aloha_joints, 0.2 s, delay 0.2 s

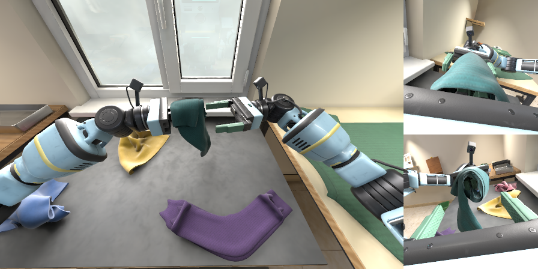R joints 98 32 -54 82 -34 64 -74, 567 -37 378, -20 98 0, 98 20 -1, 106. L joints 96 41 -59 106 133 -26 122, 562 18 402, 20 -98 5, -98 -20 1, 4. Torso joints 256. Base. Head 0 43. Camera 242 0 608, 73 0 -68, 0 -100 0
[1.682, 0.721, -1.025, 1.846, 2.330, -0.448, 2.131, 0.03, 1.706, 0.559, -0.946, 1.427, -0.601, 1.114, -1.285, 0.97, 0.256, 0.000, 0.000, 0.000, -0.001, 0.750]

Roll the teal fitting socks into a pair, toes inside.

[1.682, 0.720, -1.024, 1.846, 2.330, -0.449, 2.130, 0.04, 1.707, 0.543, -0.952, 1.432, -0.611, 1.094, -1.279, 0.97, 0.256, 0.000, 0.000, 0.000, 0.000, 0.751]
